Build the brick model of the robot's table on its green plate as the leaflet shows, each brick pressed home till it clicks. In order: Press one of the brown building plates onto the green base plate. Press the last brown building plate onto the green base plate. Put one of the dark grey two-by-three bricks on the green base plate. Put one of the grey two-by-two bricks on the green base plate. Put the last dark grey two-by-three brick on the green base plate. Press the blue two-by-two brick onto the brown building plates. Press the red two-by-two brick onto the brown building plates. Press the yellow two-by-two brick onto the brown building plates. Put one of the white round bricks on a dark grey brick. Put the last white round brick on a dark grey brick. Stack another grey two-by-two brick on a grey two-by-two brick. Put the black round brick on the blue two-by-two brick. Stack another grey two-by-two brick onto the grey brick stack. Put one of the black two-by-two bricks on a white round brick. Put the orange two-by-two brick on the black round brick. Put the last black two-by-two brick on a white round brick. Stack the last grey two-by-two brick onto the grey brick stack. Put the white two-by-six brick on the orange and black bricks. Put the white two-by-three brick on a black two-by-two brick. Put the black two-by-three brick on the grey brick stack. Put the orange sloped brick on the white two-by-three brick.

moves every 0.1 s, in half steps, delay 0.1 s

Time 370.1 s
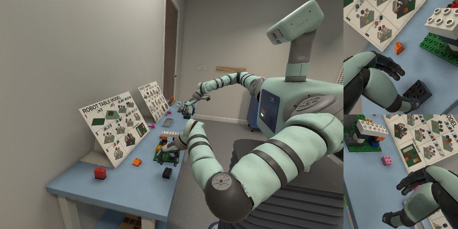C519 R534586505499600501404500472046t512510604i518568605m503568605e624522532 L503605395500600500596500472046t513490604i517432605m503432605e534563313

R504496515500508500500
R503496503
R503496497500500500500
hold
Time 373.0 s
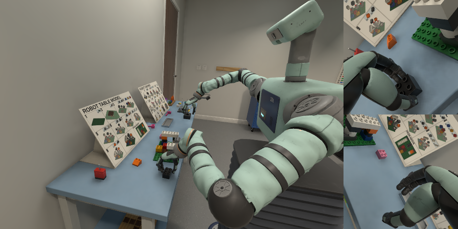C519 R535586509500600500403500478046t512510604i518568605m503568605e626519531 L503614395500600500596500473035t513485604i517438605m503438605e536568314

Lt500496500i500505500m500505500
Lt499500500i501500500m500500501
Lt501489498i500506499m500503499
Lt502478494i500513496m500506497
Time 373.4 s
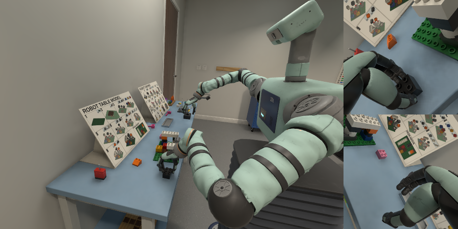C519 R535586509500600500403500478046t512510604i518568605m503568605e626519531 L503614395500600500596500473030t513484605i518441606m503441606e536568314

Lt503470490i499519494m500509496
Lm500509496
Lt503471489i499520493m501511496
hold
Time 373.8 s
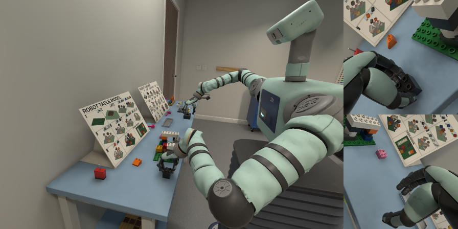C519 R535586509500600500403500478046t512510604i518568605m503568605e626519531 L503614395500600500596500473026t513481604i517443605m503442605e536568314

hold
hold
L502490499
L502476499
L502464499498506501500
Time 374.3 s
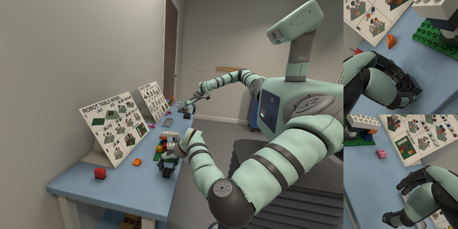C519 R535586509500600500403500478046t512510604i518568605m503568605e626519531 L503613395500600500596500473026t513480604i517442605m504442605e536567314

L503460497498516501500e487468488
L502454499500526500500
L502448499502530499500
L503446500502534499500
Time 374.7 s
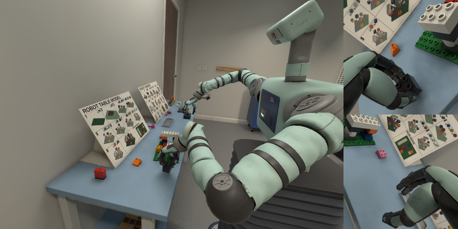C519 R535586509500600500403500478046t512510604i518568605m503568605e626519531 L503605395500600499593500462026t513480604i517442605m504442605e533561311

L502446506500534500500
L504448515500534500500
L508450522500534500500
L510456531500534500500
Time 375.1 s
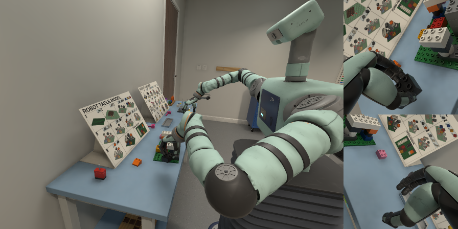C519 R535586509500600500403500478046t512510604i518568605m503568605e626519531 L503594397500600500580500440026t513480604i517442605m504442605e531553309

L511466538502534499500
L513476544502534499500
L516482547500534500500
L517488548500534500500
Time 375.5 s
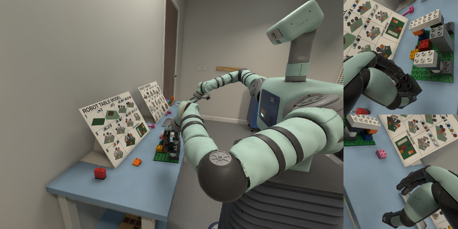C519 R535586509500600500403500478046t512510604i518568605m503568605e626519531 L506587406500600499561500421026t513480604i517442605m504442605e528549313

L516494550503534500500
L514496548503534500500
L514498548500534500500
L516498550500534500500t501472490
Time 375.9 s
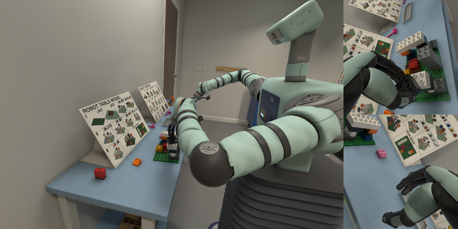C519 R535586509500600500403500478046t512510604i518568605m503568605e626519531 L509586417500600500538500408026t513480604i517442605m504442605e525550322

L516498550501534502500
L516496550503534500500
L517498548502534499500
L516500544500532500500
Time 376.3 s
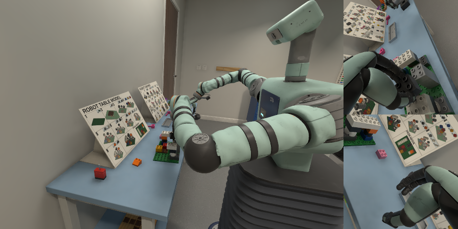C519 R535586509500600500403500478046t512510604i518568605m503568605e626519531 L512586428500600500512500401026t513480604i517443605m504442605e523550333

L513502537501526502500
L509508526501520502500
L506516513500512500500
L503514503500506500500
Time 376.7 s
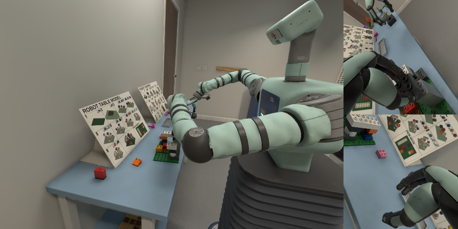C519 R535586509500600500403500478046t512510604i518568605m503568605e626519531 L514587437500600500492499400026t513480604i517443605m504442605e523551343

L502506499
hold
hold
hold
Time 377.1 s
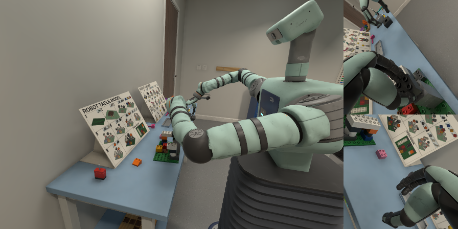C519 R535586509500600500403500478046t512510604i518568605m503568605e626519531 L515590438500600499489499401026t513480604i517443605m504442605e523553344

L502500496500500497500t503471490m499511497
L503504495500500494500
L502506496
L502506496
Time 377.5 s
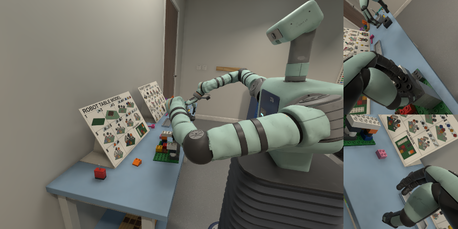C519 R535586509500600500403500478046t512510604i518568605m503568605e626519531 L515591438502600499489500401026t513481604i517443605m503442605e524553344

L502506496
L503504495
L504502499
L503500503
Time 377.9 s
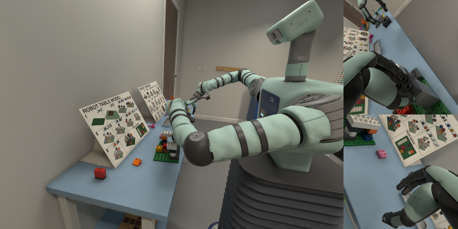C519 R535586509500600500403500478046t512510604i518568605m503568605e626519531 L515592437502600500489500401026t513481604i517443605m503443605e524554343

L500500503
L497500500
L499500496
L501500492
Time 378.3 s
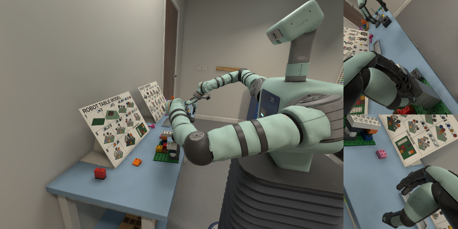C519 R536586509500600500403500478046t512510604i518568605m503568605e626519531 L515593438502600499489500401026t512481605i517443605m503443605e524554344

L502504493
L503510497500500500500
L502514499
L500516497
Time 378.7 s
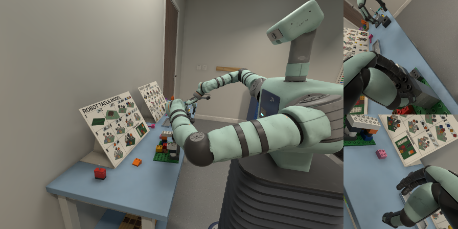C519 R536586509500600500403500478046t512510604i518568605m503568605e626519531 L515593438502600500488500401026t512481604i517443605m503443605e524555344

hold
hold
L500504497
L502498496
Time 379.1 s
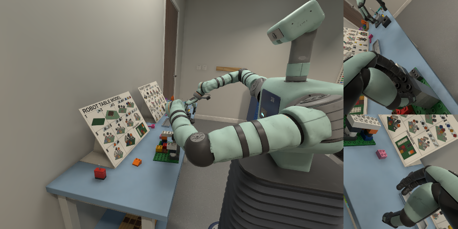C519 R536586509500600500403500478046t512510604i518568605m503568605e626519531 L515594438502600500488500401025t512481604i517443605m503443605e524555344

L502498496
hold
L502498496
hold
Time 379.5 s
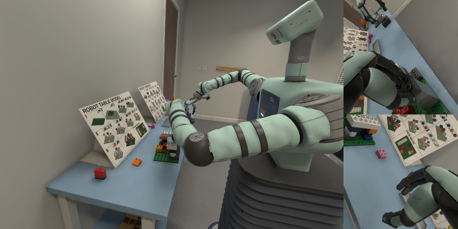C519 R535586509500600500403500478046t512510604i518568605m503568605e626519531 L515593438502600500488500401026t512481604i517443605m503443605e524555344

Lt502477493i500514495m501507497
Lt501492498i500505499m500503499
Lt500501500i500499500m500499500
Li500499500
Lt500502500i500499500m500499500
Lt500502500i500498500m500498500
Lt500505500i500495500m500495500
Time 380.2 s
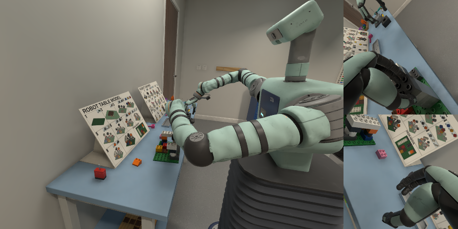C519 R535586509500600500403500478046t512510604i518568605m503568605e626519531 L515594438502600499489500401031t512484604i517441605m503440605e524555344

Lt501508500i500489500m500490500
Lt501506500i501492500m501492500
Li501496500
hold
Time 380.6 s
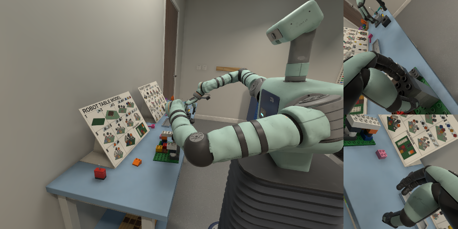C519 R535586509500600500403500478046t512510604i518568605m503568605e626519531 L515594438502600499489500401046t513490605i517431605m503431605e524555344

Lt500499500
Lt500499500
hold
L502494499
L502482499
L500468497
L491460489500492500500
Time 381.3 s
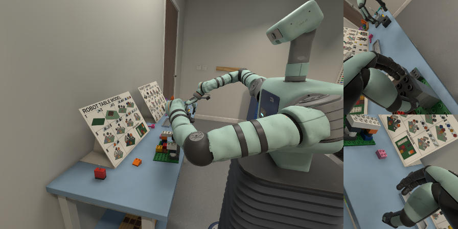C519 R535586509500600500403500478046t512510604i518568605m503568605e626519531 L515592438502600499489500401046t513490605i518431605m504431605e524554344

L477458482500482500500
L462468474500474500500
L450480469501468502500
L445488466501466502500
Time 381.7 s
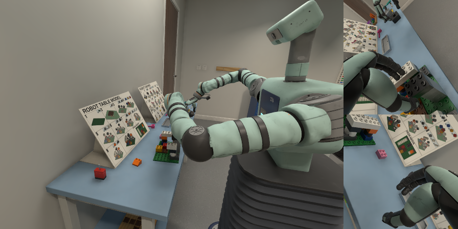C519 R536586509500600500403500478046t512510604i518568605m503568605e626519531 L510585435502600500501500400046t513490605i518431605m504431605e522549340

L443492464500466500500
L443496464500466500500
L443498464498466501500
L443498464500466503500
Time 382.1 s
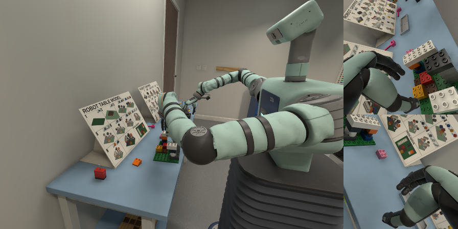C519 R535586509500600500403500478046t512510604i518568605m503568605e626519531 L497583427502600501527500404046t513490605i518431605m504431605e522547334

L445496466501466502500
L443498464500466500500
L443498464498466501500
L446504464500466503500
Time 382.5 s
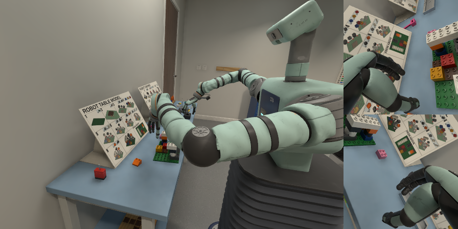C519 R535586509500600500403500478046t512510604i518568605m503568605e626519531 L484584420502600501551500414046t513490605i518431605m504431605e522545331

L448512466500466503500
L451524470498466501500
L457536474498466501500
L469548479500466503500
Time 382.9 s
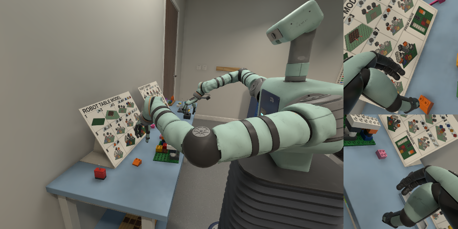C519 R535586509500600500403500478046t512510604i518568605m503568605e626519531 L472587413501600501572500430046t513490605i518431605m504431605e522545330

L480554486500468503500
L489552491498472501500
L499544496500476500500
L503536497501482502500
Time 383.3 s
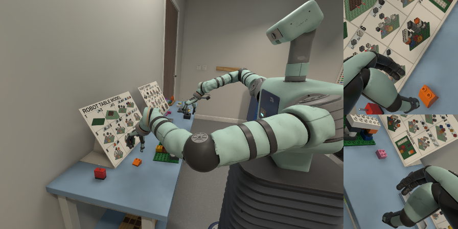C519 R535586509500600500403500478046t512510604i518568605m503568605e626519531 L466599410500600500586500450046t513490605i518431605m504431605e523551333

L503528497500490503500
L502514499
hold
L503498497500500500500
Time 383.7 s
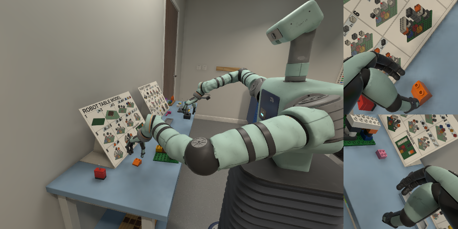C519 R535586509500600500403500478046t512510604i518568605m503568605e626519531 L466605410500600500591501458046t513490605i518431605m504431605e524554335

hold
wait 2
L502506499
L502516499
L502526499
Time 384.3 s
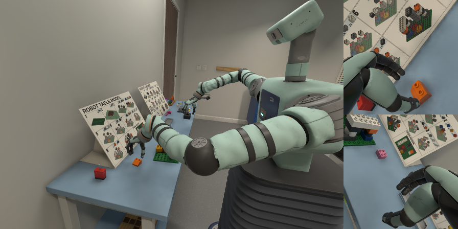C519 R535586509500600500403500478046t512510604i518568605m503568605e626519531 L466606410500600500591500458046t513490605i518431605m504431605e524555335

L502534499
L502530499
L503520497
L503508497
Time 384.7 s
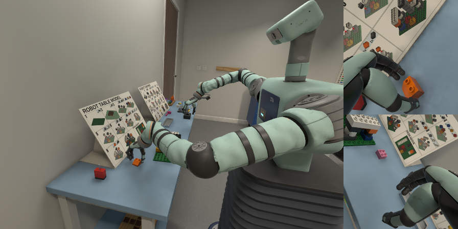C519 R535586509500600500403500478046t512510604i518568605m503568605e626519531 L466613410500600500591500458046t513490605i518431605m504431605e526558336

hold
hold
Lt500495500i500505500m500505500
hold
Lt500495500i500505500m500505500
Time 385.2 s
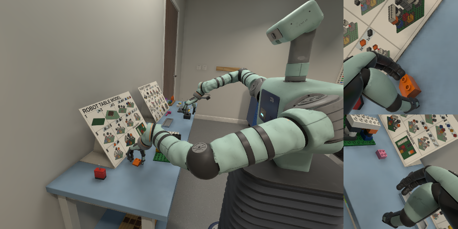C519 R535586509500600500403500478046t512510604i518568605m503568605e626519531 L466615410500600500591500458044t513489605i518432605m504432605e526559337

Lt500496500i500505500m500505500
Lt500496500i500505500m500505500
Lt500496500i500505500m500505500
Lt500496500i500506500m500505500
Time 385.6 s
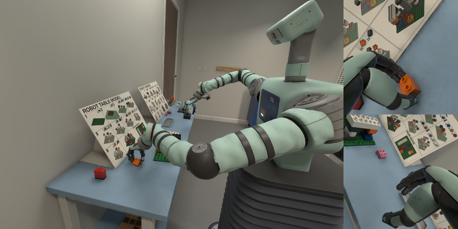C519 R535586509500600500403500478046t512510604i518568605m503568605e626519531 L466614410500600500591500458032t513483605i518439605m504439605e526559337

Lt500501500i500501500m500506500
Lt500494499i500504499m500502499
Lt501481495i500511497m500504498
Lt502470490i499517494m500507496
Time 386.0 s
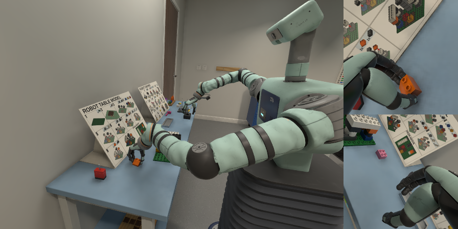C519 R535586509500600500403500478046t512510604i518568605m503568605e626519531 L466614410500600500591500458029t513484605i518442606m504442606e526559337

Lt503470489i499518493m500509496
L502488499500502500500t503470489i499520493m500511496
L502474499
L502462499500506500500t503471489
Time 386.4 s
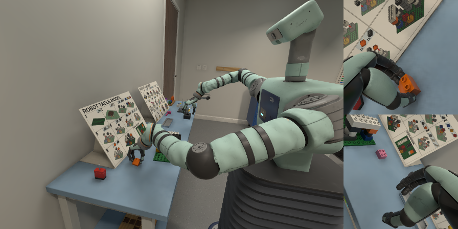C519 R535586509500600500403500478046t512510604i518568605m503568605e626519531 L466614410500600500590500457026t513480604i517443605m503442605e526559337

L503456497500516500500
L502448496500524500500
L500440497502530499500
L504436499502534499500
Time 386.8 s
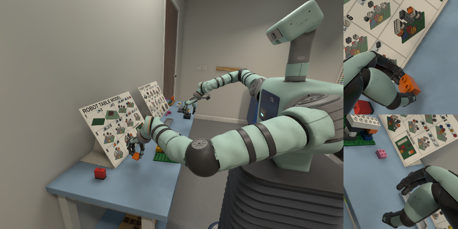C519 R535586509500600500403500478046t512510604i518568605m503568605e626519531 L466605410500600500585500447026t513480604i517442605m503442605e524554334

L508434501500534500500
L518438503500532500500
L528442505500532500500
L539452509502534499500
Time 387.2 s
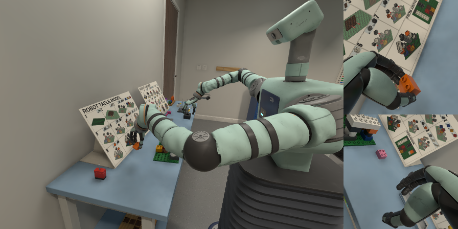C519 R535586509500600500403500478046t512510604i518568605m503568605e626519531 L468591411500600500569500427026t513480604i517442605m503442605e523548330

L549464511500534497500
L556474513499534498500
L560484515500534500500
L561492514502534499500
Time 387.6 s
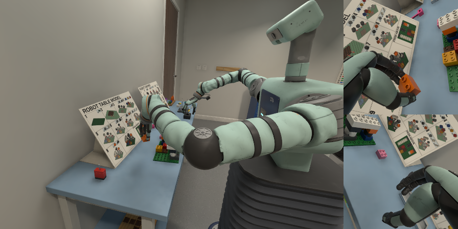C519 R535586509500600500403500478046t512510604i518568605m503568605e626519531 L478583414500600500548500412026t513480604i517442605m503442605e522545328

L563496515500532497500
L563498515500532497500
L564500514502534499500
L563500515500534500500
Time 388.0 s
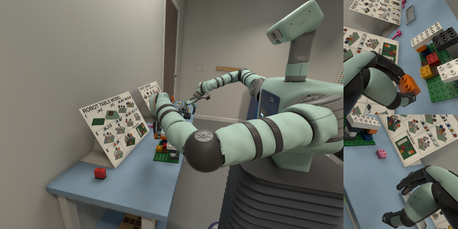C519 R535586509500600500403500478046t512510604i518568605m503568605e626519531 L491582417500600500524500403026t513480604i517442605m503442605e523546327

L563500515500534500500
L558502513500532497500
L549504511500526497500
L535508507500520500500
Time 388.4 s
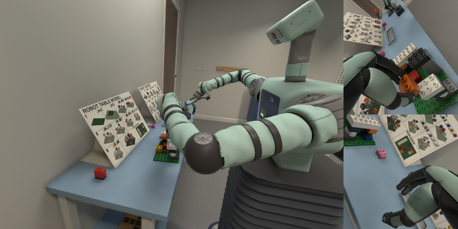C519 R535586509500600500403500478046t512510604i518568605m503568605e626519531 L504583421500600500499500400026t513480604i517442605m503442605e523548328

L520516502500512500500
L510516499
hold
hold
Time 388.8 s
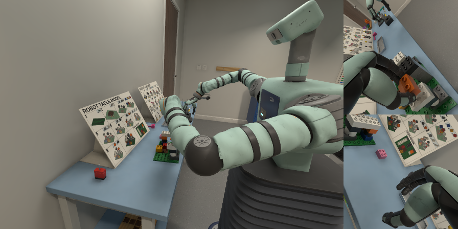C519 R535586509500600500403500478046t512510604i518568605m503568605e626519531 L509586422500600500489500401026t513480604i517442605m503442605e524551329

hold
L502512499500502497500
L500524497500502494500
L502524496
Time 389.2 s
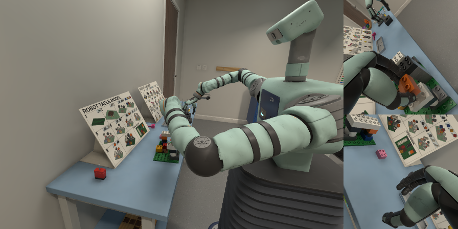C519 R536586509500600500403500478046t512510604i518568605m503568605e626519531 L509588422501600500488500401026t513480604i517442605m503442605e524551330

L502518496
L502510496
L503506495
L504502499
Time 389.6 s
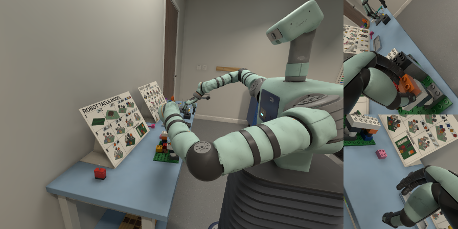C519 R535586509500600500403500478046t512510604i518568605m503568605e626519531 L509593422503600500488501401026t513480604i517442605m503442605e525554330

L504500502
L500500503
L497500500
L499500496
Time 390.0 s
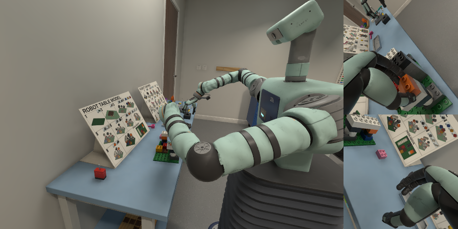C519 R535586509500600500403500478046t512510604i518568605m503568605e626519531 L509593423503600500488500401026t513481604i517443605m503442605e525555330

L502500493
L502506496
L502510499
L502514499
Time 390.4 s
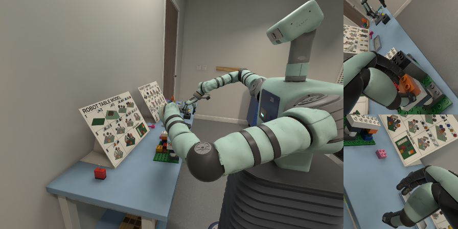C519 R536586509500600500403500478046t512510604i518568605m503568605e626519531 L509593422503600500488501401025t513481604i517443605m503442605e525555330

L500516497
hold
hold
L500504497
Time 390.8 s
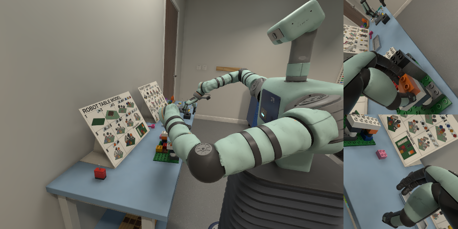C519 R536586509500600500403500478046t512510604i518568605m503568605e626519531 L509594422503600501488501401025t513481604i517443605m503442605e525555330

L500498497
L500498497
hold
hold
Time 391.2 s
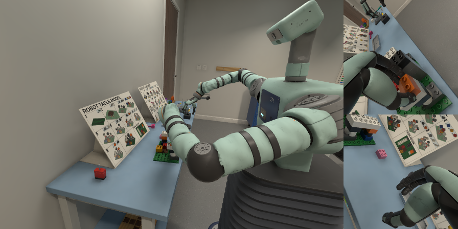C519 R535586509500600500403500478046t512510604i518568605m503568605e626519531 L509594422503600500488501401026t513481604i517443605m503442605e525555330

Lt501484496i500510497m500505498
Lt501500500i500501500m500501500
Lt500501500i500499500m500499500
Lt500501500i500499500m500499500
Lt500501500i500498500m500498500
